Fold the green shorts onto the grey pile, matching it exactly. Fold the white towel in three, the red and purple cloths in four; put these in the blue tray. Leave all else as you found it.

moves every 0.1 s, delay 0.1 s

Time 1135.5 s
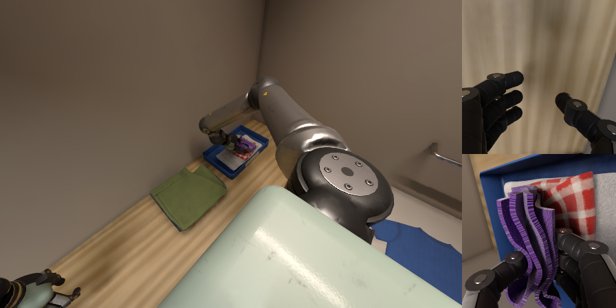C548 R510660414546572552452569446008t500486646i523508647m500512647r477508647e526556364 L378646252490599510427486566037t500528645i523474647m500474646r477474647e371545179 E452548

R498503496501500500500
R498503496
hold
hold
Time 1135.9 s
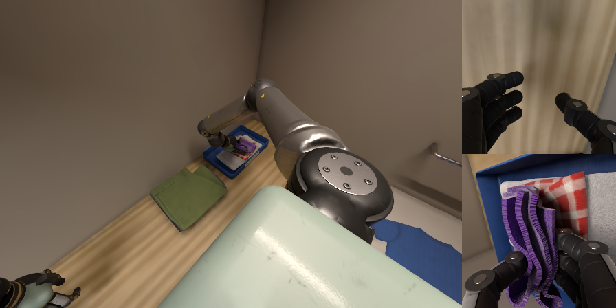C548 R509662413546572552452570446008t500486646i523508647m500512647r477508647e525557364 L378646252490599510427486566037t500528645i523474647m500474646r477474647e371545179 E452548

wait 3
R500500498e493500499
R499502497
R498503497501501499500
R499504497
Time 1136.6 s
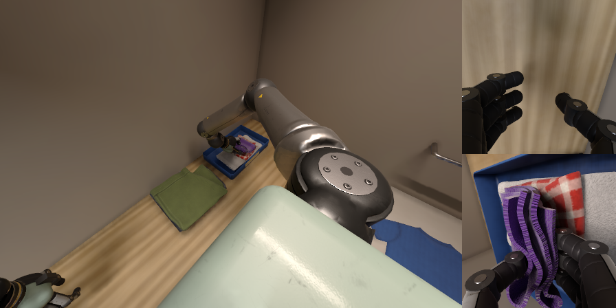C548 R508663413547571552452570447008t500486646i523508647m500512647r477508647e523558364 L378646252490599510427486566037t500528645i523474647m500474646r477474647e371545179 E452548

R498504496
R498503496
R499503497
R499504497
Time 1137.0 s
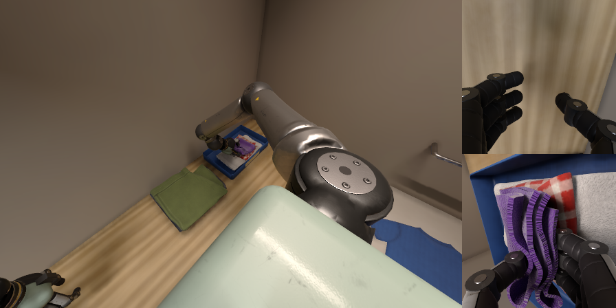C548 R507665412547571552453570447008t500486646i523508647m500512647r477508647e521559363 L378646252490599510427486566037t500528645i523474647m500474646r477474647e371545179 E452548

R499504497
R499503497
R499502498
hold
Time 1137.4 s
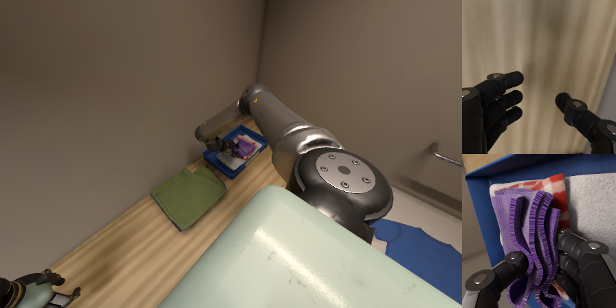C548 R507667411547571552453571447008t500486646i523508647m500512647r477508647e520561363 L378646252490599510427486566037t500528645i523474647m500474646r477474647e371545179 E452548

hold
R501499499
hold
Rt500500499i500505500m500501500r500505500
R501497499t500496499i500509500m500504500r500510500
R501496500t500492498i500514499m500509499r500514499
R501496500t500488498i500514500m500512499r500513500
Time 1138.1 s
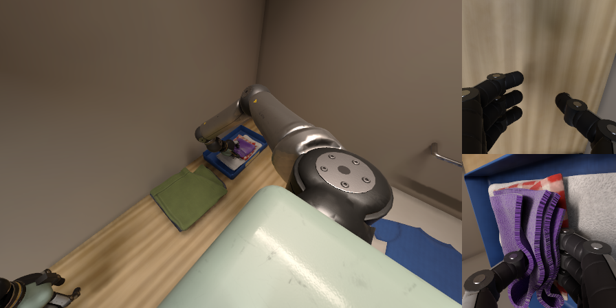C548 R507666411547571552453570447013t500484646i523514647m500515647r477514647e520560363 L378646252490599510427486566037t500528645i523474647m500474646r477474647e371545179 E452548

R502496500t500485498i500511500m500514499r500511500
R502496500t500489500i500508500m500509500r500508500
R502496500t500494500i500504500
R501496500500499501500t500498501m500501500
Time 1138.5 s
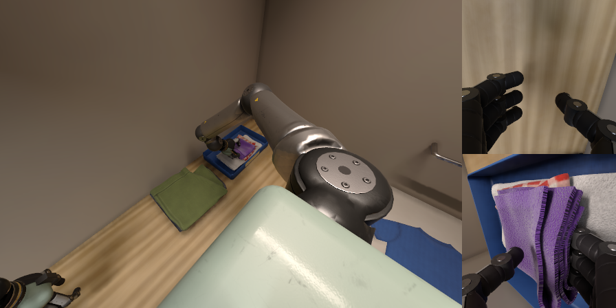C548 R507665411547571552453570447040t500471644i523527646m500528646r477527646e521560363 L378646252490599510427486566037t500528645i523474647m500474646r477474647e371545179 E452548

R501497500
R502497500
R502497500t500501500
R501497500
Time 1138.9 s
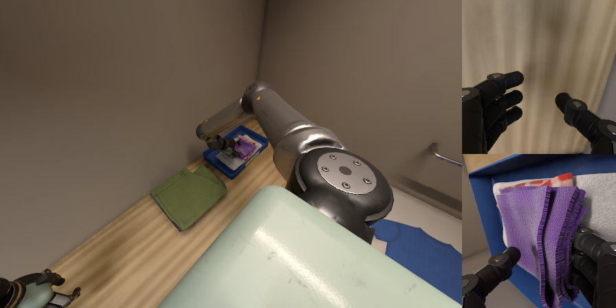C548 R507664412546571553452570447041t500470645i523528646m500528646r477528646e522559364 L378646252490599510427486566037t500528645i523474647m500474646r477474647e371545179 E452548

hold
hold
hold
R500499498499500500500
R498499496
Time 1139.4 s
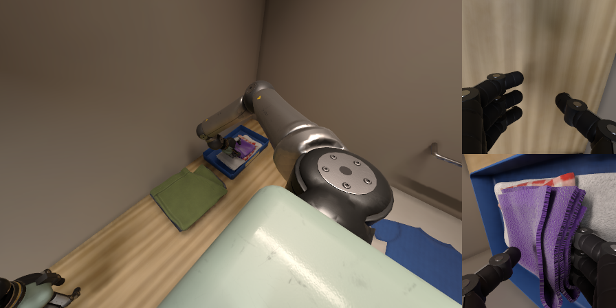C548 R508664412546571553452570447040t500470645i523528646m500528646r477528646e523558364 L378646252490599510427486566037t500528645i523474647m500474646r477474647e371545179 E452548

R497499496499501501500
R496500495
R496500495
R496500495
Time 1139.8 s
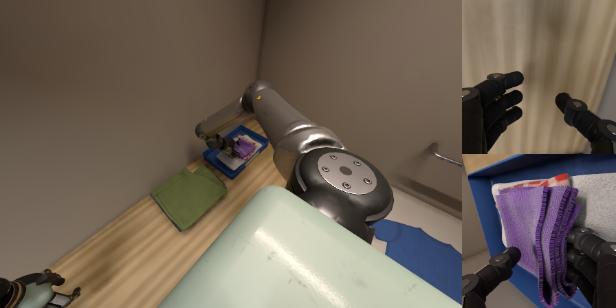C548 R506664410546573551452569446040t500470645i523528646m500528646r477528646e521559363 L378646252490599510427486566037t500528645i523474647m500474646r477474647e371545179 E452548

R497499495499500501500
R497500495
R498500495
R498500495
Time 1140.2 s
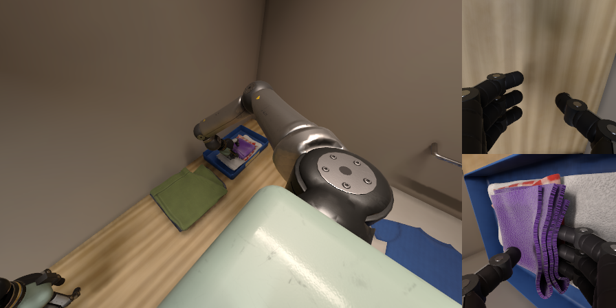C548 R504664408545573550451568445040t500470645i523528646m500528646r477528646e521559363 L378646252490599510427486566037t500528645i523474647m500474646r477474647e371545179 E452548

R497500496
R497501495
R497501495
R497500495
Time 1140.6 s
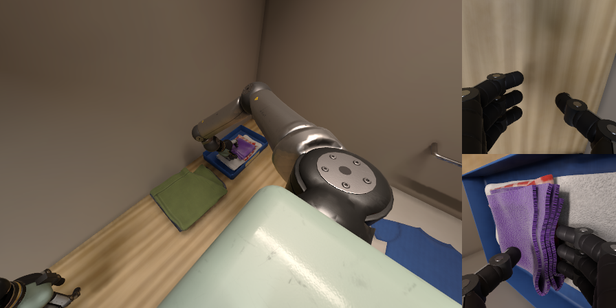C548 R503665407545573550451568445040t500470645i523528646m500528646r477528646e520559363 L378646252490599510427486566037t500528645i523474647m500474646r477474647e371545179 E452548

R497499496
R498499496
R498499495
R497499495
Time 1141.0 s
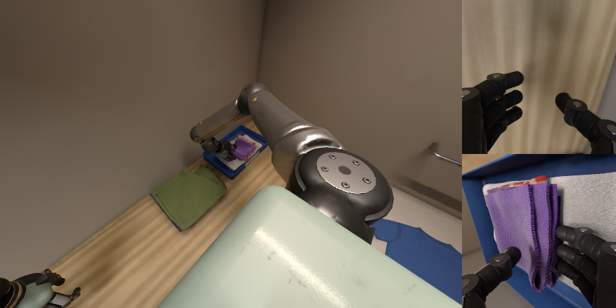C548 R502665405546573550451568445040t500470645i523528646m500528646r477528646e518560363 L378646252490599510427486566037t500528645i523474647m500474646r477474647e371545179 E452548

R497499496
R498499497
R500499498
hold
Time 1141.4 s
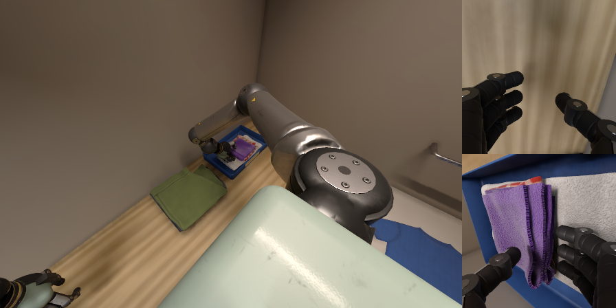C548 R500665404545573550451568445040t500470645i523528646m500528646r477528646e518560363 L378646252490599510427486566037t500528645i523474647m500474646r477474647e371545179 E452548

hold
R501493499498500501500
R501488498497500503500
R501486498497500504500
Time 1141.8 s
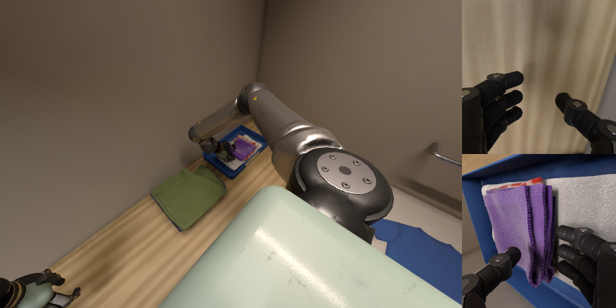C548 R500663404544575549450566444040t500470645i523528646m500528646r477528646e520558363 L378646252490599510427486566037t500528645i523474647m500474646r477474647e371545179 E452548

R501486497496499504500
R501485497496499503500e511488502
R501486498496500503500e510487502
R501492499
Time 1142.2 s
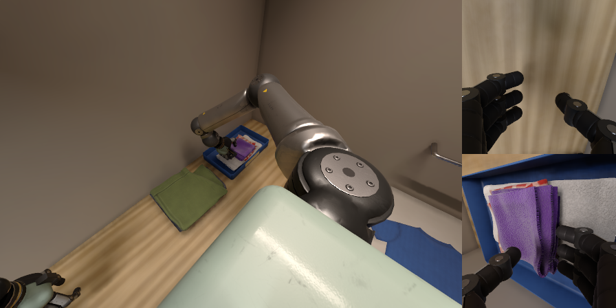C548 R500657403539580545447560440040t500470645i523528646m500528646r477528646e526552365 L378646252490599510427486566037t500528645i523474647m500474646r477474647e371545179 E452548

R501497499
hold
hold
R508492500496500504500t500498500i500503500m500502500r500502500
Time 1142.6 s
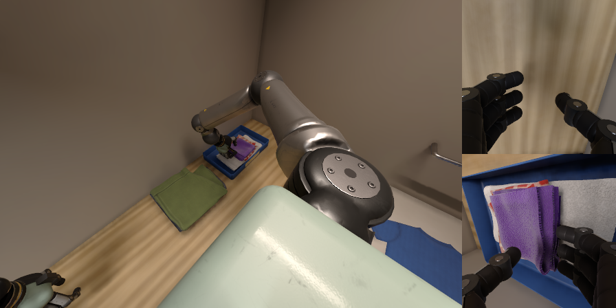C548 R500656403539581544447559439040t500470645i523528646m500528646r477528646e527552365 L378646252490599510427486566037t500528645i523474647m500474646r477474647e371545179 E452548

R515486500493499507500t500494500i500506500m500506500r500506500
R518483500491498508500t500491500i500509500m500509500r500509500
R518483499491498508500t500489500i500511500m500511500r500511500
R517483500491499508500t500488500i500512500m500511500r500512500
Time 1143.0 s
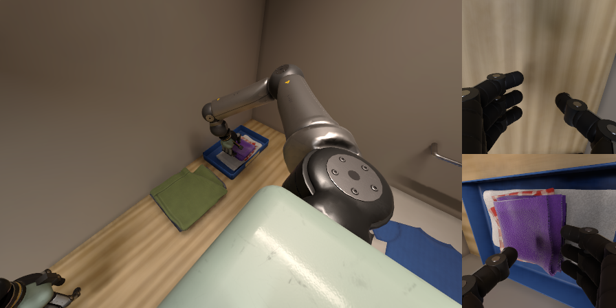C548 R506650403529589535442545432055t500463645i523536646m500536646r477536646e545547364 L378646252490599510427486566037t500528645i523474647m500474646r477474647e370545179 E452548

R515483500491499508500t500487500i500512500m500512500r500512500
R515483500491498507500t500487500i500512500m500512500r500512500
R517484499491498507500t500487500i500512500m500512500r500512500
R517485499492498509500t500487500i500512500m500512500r500512500
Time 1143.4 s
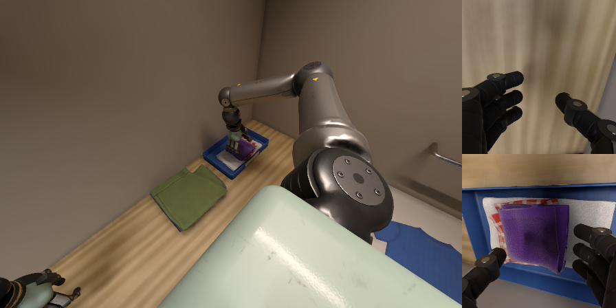C548 R513643403518596523440529425083t500449645i523550647m500550646r477550647e562545361 L378646252490599510427486566037t500528645i523474647m500474646r477474647e371545179 E452548

R517486499492498510500t500487500i500512500m500512500r500512500
R516487499492498510500t500489500i500509500m500509500r500509500
R516488499492499509500t500493500
R516488499493499509500
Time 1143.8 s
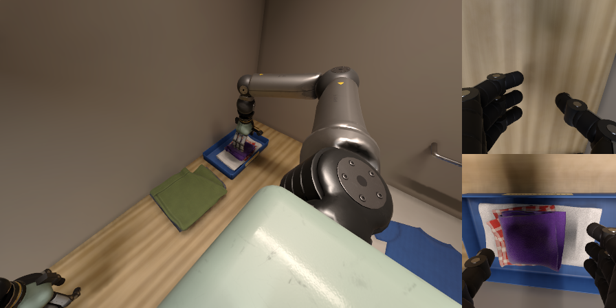C548 R520638403503599511439511421107t500437645i523562647m500562647r477562647e575547355 L378646252490599510427486566037t500528645i523474647m500474646r477474647e370545179 E452548

R515488500493498509500
R509492499496499506500
hold
R500499498500500500500
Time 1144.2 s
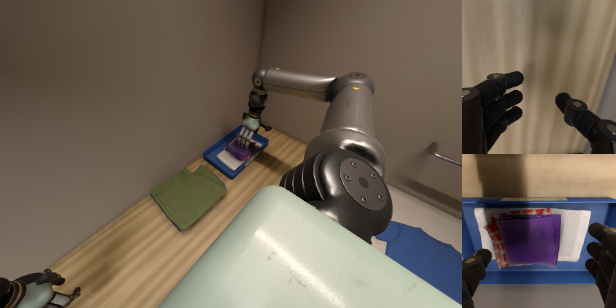C548 R523635403494600505440500420109t500435645i523562647m500562647r477563647e581549352 L378646252490599510427486566037t500528645i523474647m500474646r477474647e370545180 E452548

hold
R499499496t500499500i500502500m500502500r500502500 Lt500502500i500498500m500498500r500498500
R490496483t500496500i500505500m500505500r500505500 L502497497t500505500i500494500m500495500r500495500
R481493469t500492500i500508500m500508500r500508500 L504494495t500509500i500491500m500491500r500491500
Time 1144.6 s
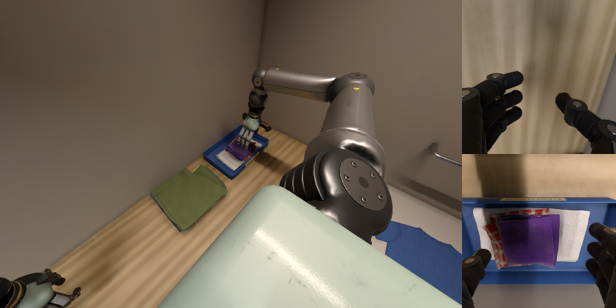C548 R522635400494600505440500420113t500434645i523564647m500564647r477565647e582549352 L378646252490599509427486566040t500529645i523472647m500472647r477472647e370545179 E452548

R477492461t500493501m500507501r500509500 L504493494t500511500i500489500m500489500r500489500
R475492460t500495501i500507500m500507500 L504494495t500512500i500489500m500488500r500488500
R475492461t500496500i500504500r500503500 L505495496t500513500i500488500m500488500r500488500
R476492462 L504494496t500513500i500488500m500488500r500488500
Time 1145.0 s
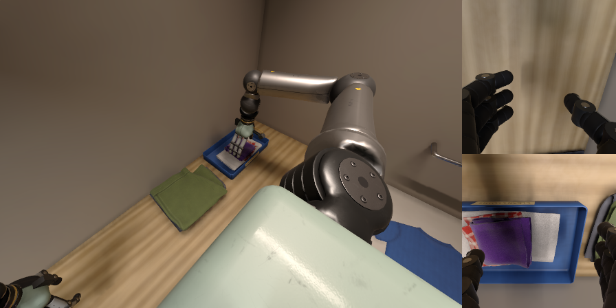C548 R511632384494600505440501420126t500426646i523574647m500574647r477574647e581548352 L380643250490599510427486566065t500541645i523460647m500459647r477459647e371544178 E452548

R476492462 L504494495t500513500i500488500m500488500r500488500
R476492461 L505494494t500513500i500488500m500488500r500488500
R476492460499500499500e480486510 L504494495t500513500i500488500m500488500r500488500
R476492461 L504493496t500513500i500488500m500488500r500489500
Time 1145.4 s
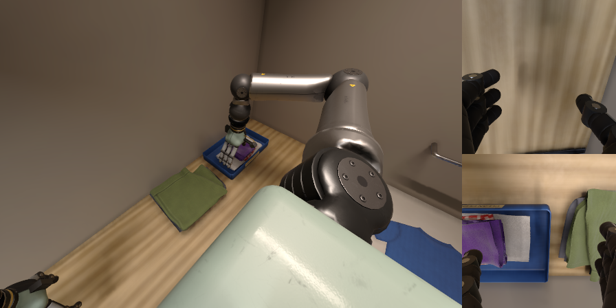C548 R501629367495600505440501420126t500424645i523574647m500574647r477574647e575545355 L382641248490599510427486566093t500556645i523445647m500445647r477445647e371543176 E452548

R476491463 L504493495t500512500i500488500m500489500r500489500
R477493462e473486510 L504494495t500513500i500489500m500489500r500489500
R477493462e468480509 L505494495t500512500i500491500m500489500r500492500
R476492461 L505494495t500507500i500492499r500492499
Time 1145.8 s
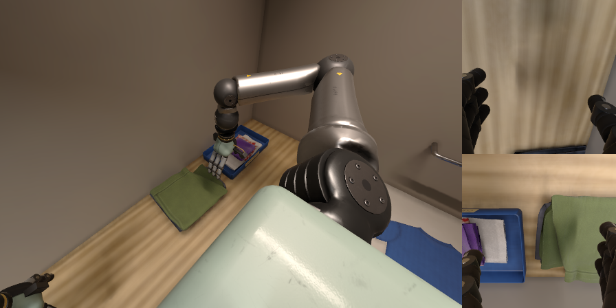C548 R490625351495600505440501420126t500424645i523574647m500574647r477574647e563538360 L383638247490599510427486566123t500570645i523431647m500430647r477431647e372542174 E452548

R476492462e462479507 L504494495t500505500m500496500
R476492462e458475504 L504494495r500497500
R476492462e455476502 L505494496
R478493464 L505494496
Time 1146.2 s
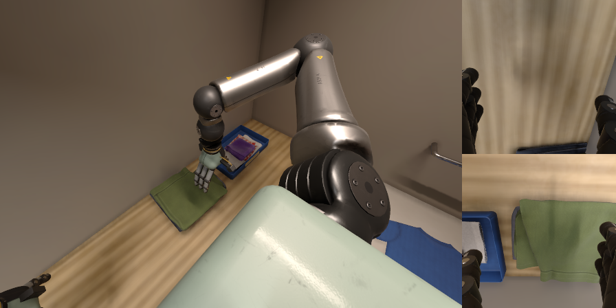C548 R480622335496600505440501420126t500424645i523574647m500574647r477574647e545528362 L385636245490599510426486566126t500575645i523426646m500426647r477426646e372541173 E452548

R487496477 L503496497
R497498492
hold
hold
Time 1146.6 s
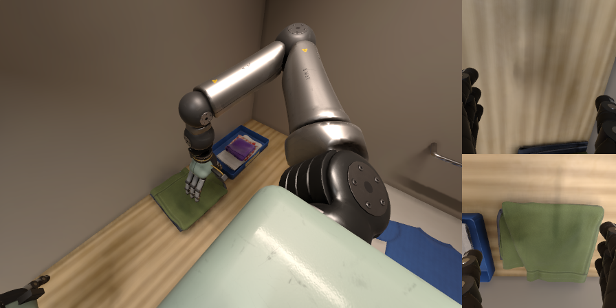C548 R477621329496600505440501420126t500424645i523574647m500574647r477574647e538526362 L386635245490599510427486566126t500576645i523426646m500426647r477426647e372541172 E452548

hold
hold
R500499500
R500499500 L500500499
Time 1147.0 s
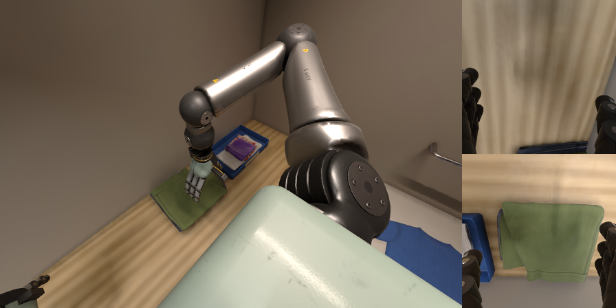C548 R477621329495600504440501420126t500424645i523574647m500574647r477574647e539526362 L386635245490599510427486566126t500576645i523426646m500426647r477426647e372541172 E452548

hold
hold
hold
B497500500
B489501500
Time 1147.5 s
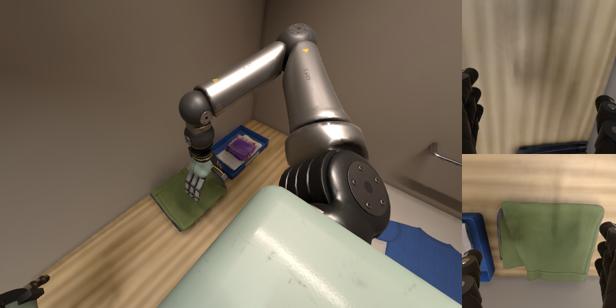C548 R477621329495600504440501420126t500424645i523574647m500574647r477574647e539526361 L386635244490599510426486566126t500576645i523426646m500426647r477426647e373541172 E452548

B478501500
R503498497 B466502500
B456503500
B447503499
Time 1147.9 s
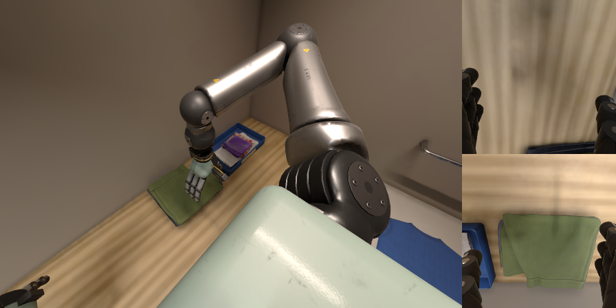C548 R477621328495600504440501420126t500424645i523574647m500574647r477574647e540526361 L386635244490599510427486566126t500576645i523426646m500426647r477426647e373541171 E452548

B441503499
B437504500
B435504500
B435504500
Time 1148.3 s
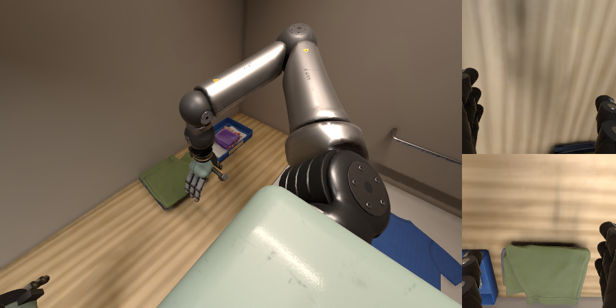C548 R477621329495600504440501420126t500424645i523574647m500574647r477574647e539526361 L386635244490599510427486566126t500576645i523426646m500426647r477426647e373541172 E452548

B438503500
B442503500
B448503500
B456503500
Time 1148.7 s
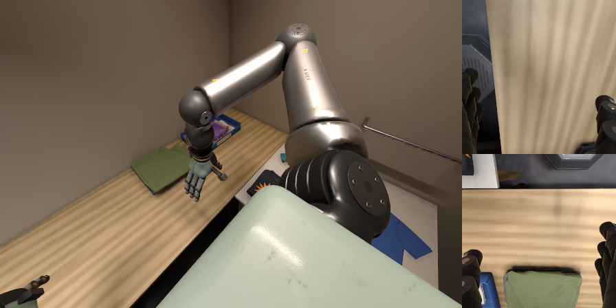C548 R476621330495600505440501420126t500424645i523574647m500574647r477574647e537526362 L385635245490599510426486566126t500576645i523426646m500426647r477426647e371541173 E452548

B465502499
B476501499
B488501500
hold
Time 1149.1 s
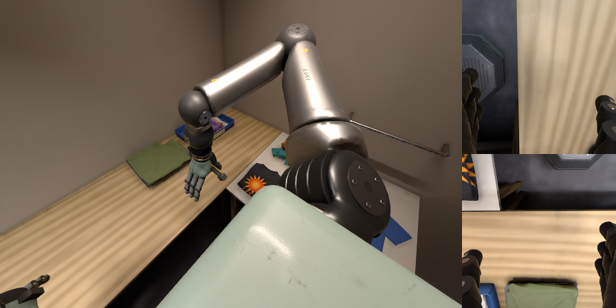C548 R476621330495600505440501420126t500424645i523574647m500574647r477574647e537526363 L385635245490599510426486566126t500576645i523426646m500426647r477426647e371541173 E452548

hold
hold
hold
hold
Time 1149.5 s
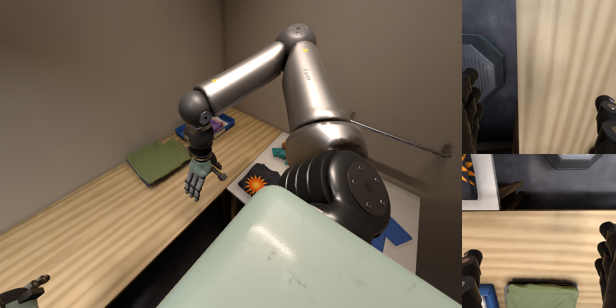C548 R477622329496600504440501420126t500424645i523574647m500574647r477574647e539526361 L386635244490599510427486566126t500576645i523426646m500426647r477426647e373541172 E452548

hold
hold
hold
hold
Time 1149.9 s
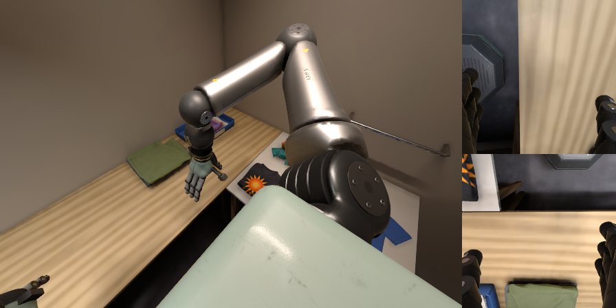C548 R476621329495600504440501420126t500424645i523574647m500574647r477574647e538526362 L386635245490599510427486566126t500576645i523426646m500426647r477426647e372541172 E452548

hold
hold
hold
hold
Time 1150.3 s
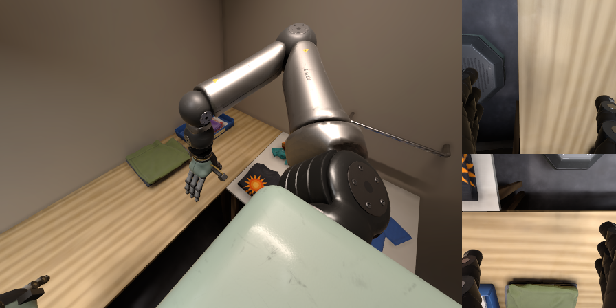C548 R476621329495600504440501420126t500424645i523574647m500574647r477574647e538526362 L386635245490599510427486566126t500576645i523426646m500426647r477426647e372541172 E452548

hold
hold
hold
hold
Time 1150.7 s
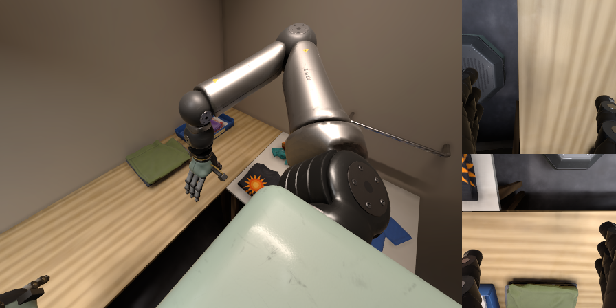C548 R476621329495600504440501420126t500424645i523574647m500574647r477574647e539526362 L386635245490599510426486566126t500576645i523426646m500426647r477426647e372541172 E452548

hold
hold
hold
hold
